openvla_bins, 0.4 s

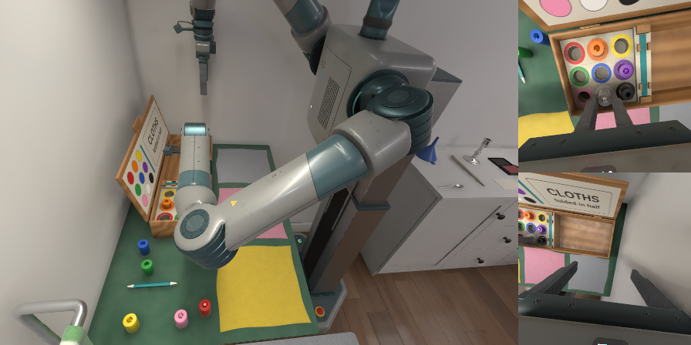R -219 -353 1017, -12 75 65, -13 -66 74, 128. L -209 89 888, -11 75 65, -13 -66 74, 30. Camera 1546, 12 -75 -65

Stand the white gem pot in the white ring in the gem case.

128 128 128 128 128 128 255 127 132 132 128 128 128 48
